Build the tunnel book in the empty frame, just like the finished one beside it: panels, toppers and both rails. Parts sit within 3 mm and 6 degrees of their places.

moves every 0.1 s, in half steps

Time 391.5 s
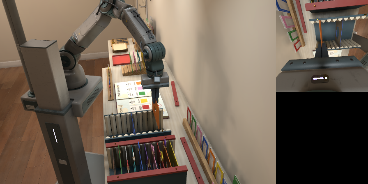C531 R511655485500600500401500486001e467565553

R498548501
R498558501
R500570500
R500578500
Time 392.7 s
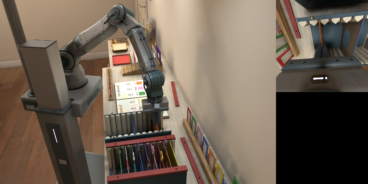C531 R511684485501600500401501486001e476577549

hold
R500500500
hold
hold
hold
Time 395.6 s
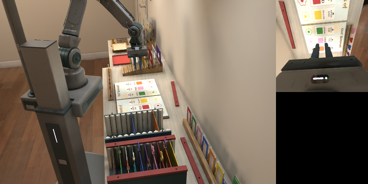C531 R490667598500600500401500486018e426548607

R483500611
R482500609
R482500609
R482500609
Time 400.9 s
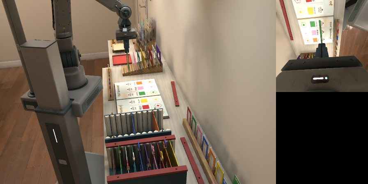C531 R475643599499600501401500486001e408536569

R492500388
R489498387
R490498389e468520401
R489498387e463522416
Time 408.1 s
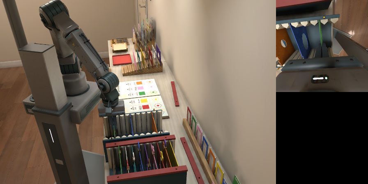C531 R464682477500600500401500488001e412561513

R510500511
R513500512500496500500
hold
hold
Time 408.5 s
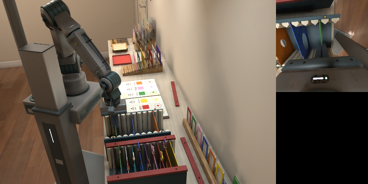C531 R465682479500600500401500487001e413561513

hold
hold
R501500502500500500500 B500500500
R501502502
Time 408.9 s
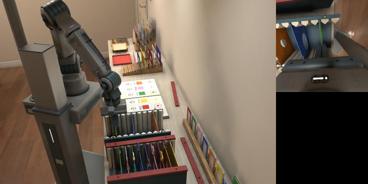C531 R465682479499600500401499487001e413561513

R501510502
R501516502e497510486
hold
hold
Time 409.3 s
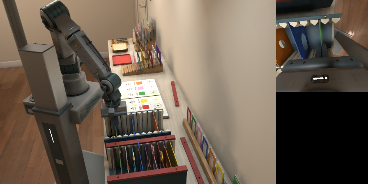C531 R465684479499600500401499487001e413562512

R500502500
R501502502
R501502502500500500513
hold
hold
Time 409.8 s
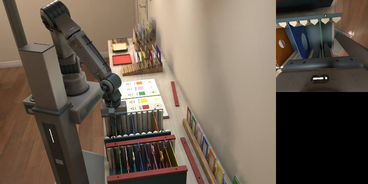C531 R465684479499600500401499487014e413562512

hold
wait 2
R500498500
R500488500e499488498
R500472500e499472498
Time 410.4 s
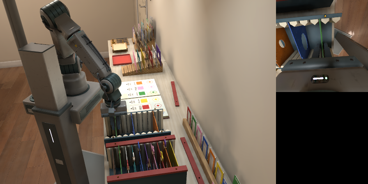C531 R465683479499600500401499487014e413561512

R499460498e499460498
R500462500e502460499
R500472500e502470499
R500488500
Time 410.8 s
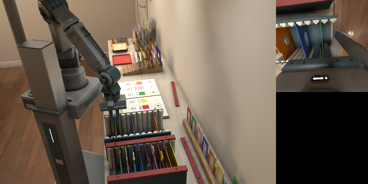C531 R465675479499600500401499487014e413553511

hold
hold
hold
hold
hold
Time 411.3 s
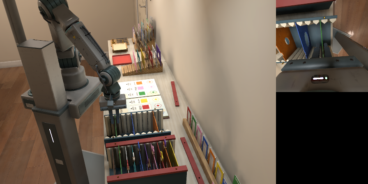C531 R465675479499600500401499487014e413553511

R503496501
R506488504499500498500
R510478505497500499500
R513466508497500497500
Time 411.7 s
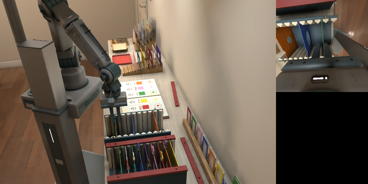C531 R467672479500600499401500487014e413552513

R519454512494500496500e486480526
R523444517494500496500e484478531
R525436523494500496500e485474541
R528430530492500496500e487472552
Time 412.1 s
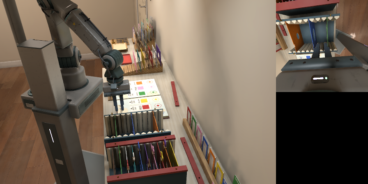C531 R472659484504600494401503487014e410547520

R528424537490500497500e485470559
R527420546489500498500e488470566
R527418552487498500500e491470576
R527420563486498503500e495472585
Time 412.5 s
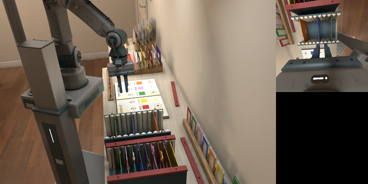C531 R478642494505599485401503486014e407540535

R524426572485498505500e499476592
R519436582484498508500e504480599
R515446588483500511500e511486602
R510456592482506515500e518492604
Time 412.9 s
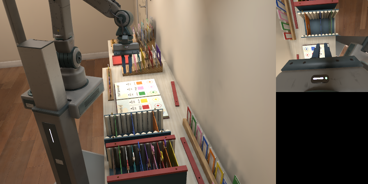C531 R481628512498596472401494486014e408536557

R505466596481514518500e526500601
R497478599478520521500e532506599
R491490599475524524500e540514598
R490502597472526523500e547522596
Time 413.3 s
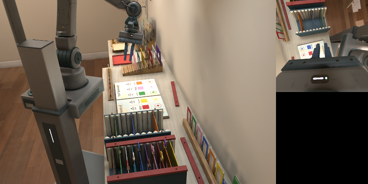C531 R480624532478587457403478504014e415537579

R504516600473520518500e551528588
R532528607479508506500e547528572
R562542620488494491500e539526556
R581552637500484481500e532524546
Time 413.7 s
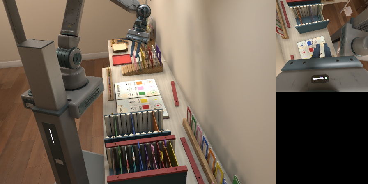C531 R489631557477581446403479510014e424543595

R582558651507480478500e527524539
R571564661513480478500e525522534
R554566668518482479500e522520530
R538566669521484482500e521520529
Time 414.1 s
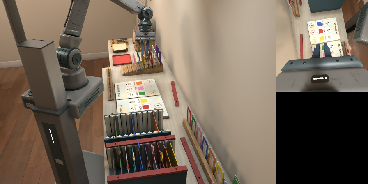C531 R502645592496587451400493496014e430548604

R521564669523484487500e520522527
R505562666526486490500e519520523
R492556660527490492500e516518522
R481550654528492494500e516518520
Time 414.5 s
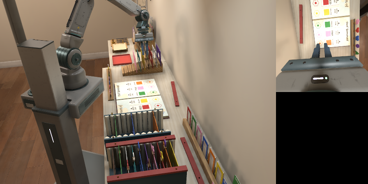C531 R501658627504594467401500487014e435553610

R471544644528494496500e514516516
R465538632527496499500e515516512
R463528622526498501500e515514512
R462522607522498503500e512514510
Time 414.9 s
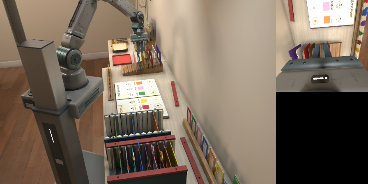C531 R493666654504599484401502485014e438557614

R462516595520500503500e510510509
R463512581518500504500e509510507
R471508566517500505500e508508505
R475506549512500504500e505506502
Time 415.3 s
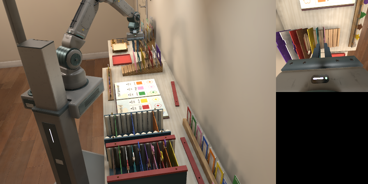C531 R486669670501600496401501486014e440560616

R481504537510500503500e504504501
R487502524e503502501
R493500511503500501500
hold
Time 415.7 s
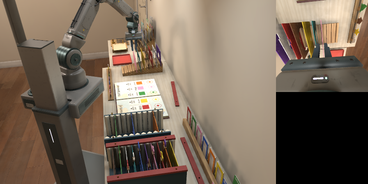C531 R483670674500600500401500486014e441561616

hold
hold
R502512499
R502526499
R500540500
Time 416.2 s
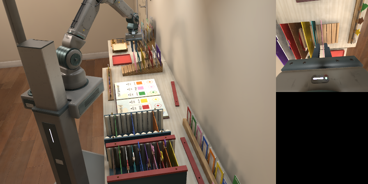C531 R483671674500600500401500486014e442562617

R500546500
R500542500
R500530500502502499500
R498516501
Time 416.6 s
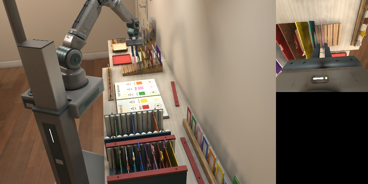C531 R484681674500600500401500486014e444565620

hold
hold
R500498500500500500486
hold
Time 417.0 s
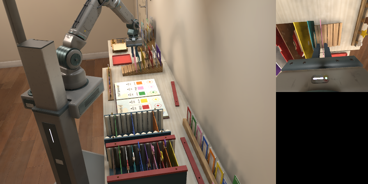C531 R483681674500600500401500487001e444566620

hold
hold
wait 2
R500482500
R501462497
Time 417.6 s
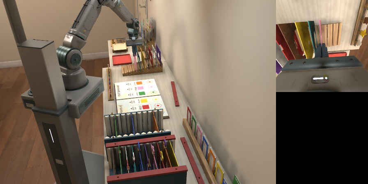C531 R484679674500600500401500487001e443565620

R502438487
R502420471
R506410453
R509412437e476450434
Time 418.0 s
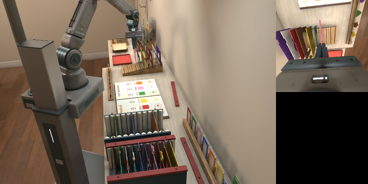C531 R484662667500600501401500487001e439556612

R512414428e477452430
R512420421
R517432413
R525450406
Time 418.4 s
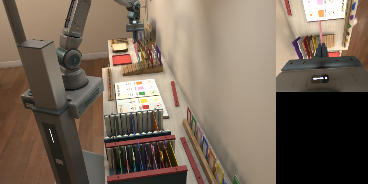C531 R488646649500600501401500487001e433546597

R536470400
R541486396
R543496395
R543500395
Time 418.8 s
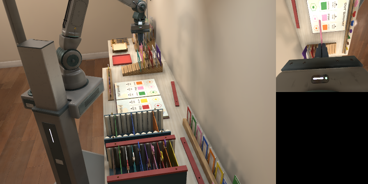C531 R497643627500600501401500487001e431543587

R543500395
R543500395
R540500394
R538500393
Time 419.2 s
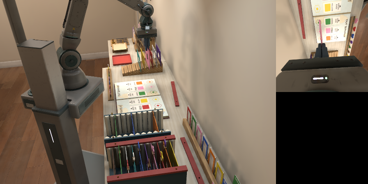C531 R506643604500600501401500487001e433542581

R531500391
R526500391
R522500390
R517500388
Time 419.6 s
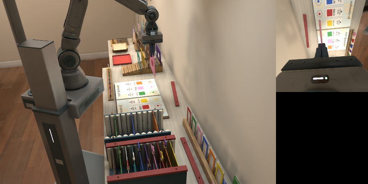C531 R512643581500600501401500487001e435542575

R510500388e507500466
R506500387e506500464
R499500386
R495500385
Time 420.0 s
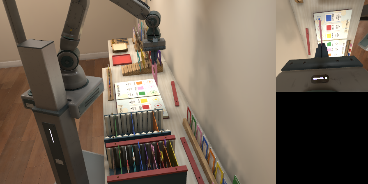C531 R513643556500600501401500487001e437542568

R489500387
R483500389
R480500390
R475498390
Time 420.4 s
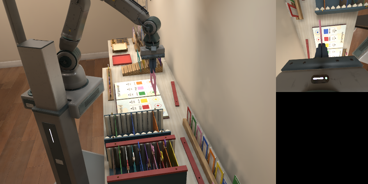C531 R510643535500600501401500487001e438543561

R473498389
R471500389
R471500391
R473500391e510510456
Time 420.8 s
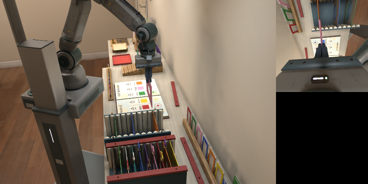C531 R504643508500600501401500487001e440544554

R473500391
R472502393
R476512409
R480524428
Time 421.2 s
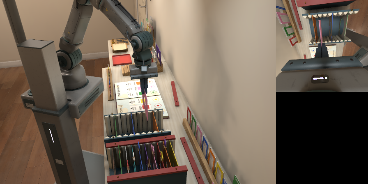C531 R499645487500600501401500487001e443548544

R489534457
R496536482
R499524496
hold
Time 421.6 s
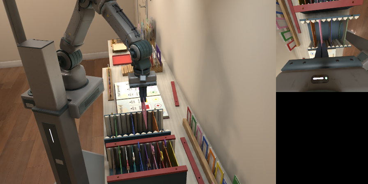C531 R498651483500600501401500487001e446551540

hold
hold
hold
R499510498
R498520494498500501500
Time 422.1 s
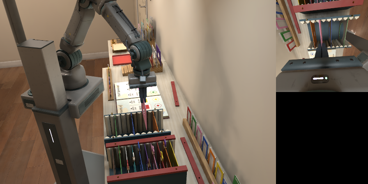C531 R497652483500600501401500487001e446551540

R499530496
R499538498
R500548500
R499560498
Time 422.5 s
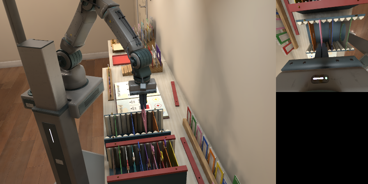C531 R497661482499600500401499487001e449554538

R499572498
R499578498
R499578498
R499572498
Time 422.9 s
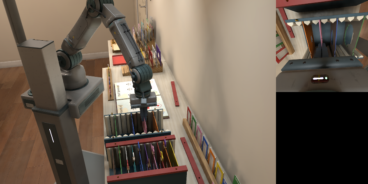C531 R497678482499600500401499487001e456560533

R499554498e513524478
R499536498e507516483
R499516498e504508492
Re502502499
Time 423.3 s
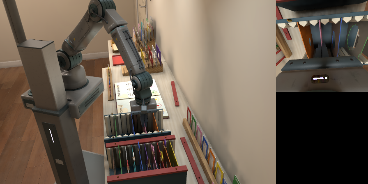C531 R497684482499600501401500487001e458564530

hold
hold
R500500500500500500500
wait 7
R500500500500500500513
hold
hold
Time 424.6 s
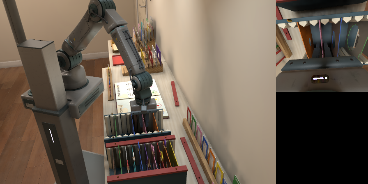C531 R497684482500600501401500487014e458564530

hold
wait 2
R500484500
R499462503
R499436515
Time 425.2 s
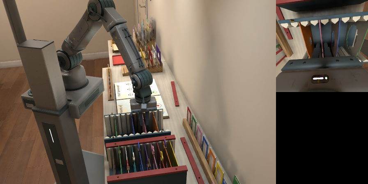C531 R497680482500600501401500487014e456562531

R500424536500498500500
R509436565
R518460591500500500504
R527482605
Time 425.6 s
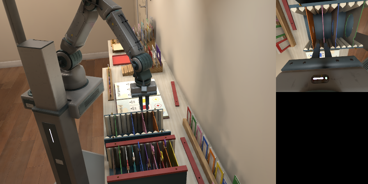C531 R499668495500600500401500487018e450553542

R531494608
R531500608
R531500608500500500500
R531500608e497492544
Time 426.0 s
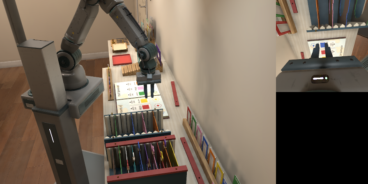C531 R505667519500600500401500487018e450550554

R529500609e498494541
R529500609e500496542
R525502610
R521502611
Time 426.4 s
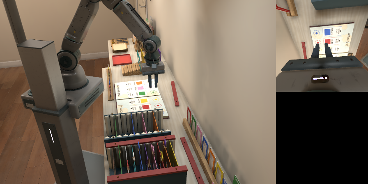C531 R511667542500600500401500487018e450549564

R517500611
R511500613
R507500612
R502500612
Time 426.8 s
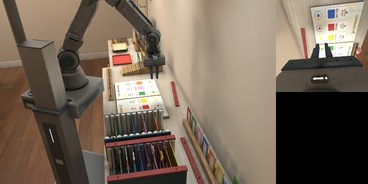C531 R513667566500600500401500487018e449549574

R498500611
R494500613
R490500612
R485500612e490502538
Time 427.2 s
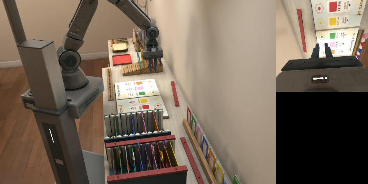C531 R512667591500600500401500487018e447550584

R483500611
R478500610
R474500609
R471500608
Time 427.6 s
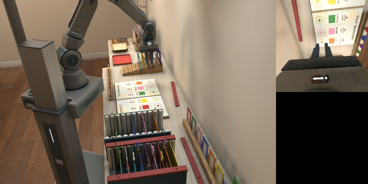C531 R507667614500600500401500487018e444551593

R471500608
R471502608
R472500610
R471500608
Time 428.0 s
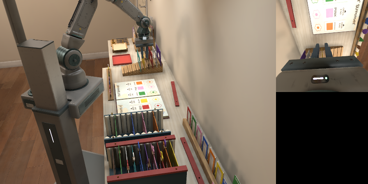C531 R501667635500600500401500487018e441553604

R471500608
R473500608e495524544
R473500608
R475502601
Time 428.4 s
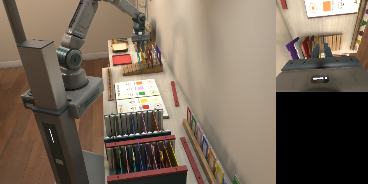C531 R494667661500600500401500487018e440559614

R476506592
R484518561
R492526531
R497518510
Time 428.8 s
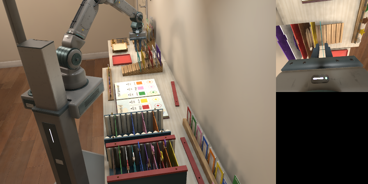C531 R490670675500600499401500487018e439564622

hold
R500500500
R502500499500498500500
hold
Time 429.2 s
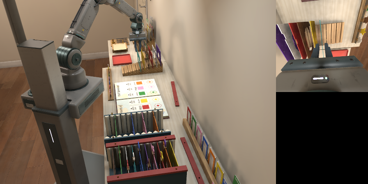C531 R490671675500600500401500486018e439565622

R500500500
hold
hold
R502508499
R504518499
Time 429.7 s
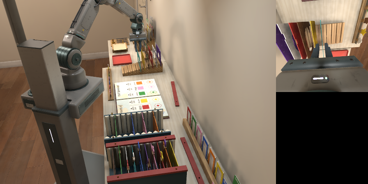C531 R490673675500600500401500486018e439565623

R504528499
R502534499
R500532500
R500524500
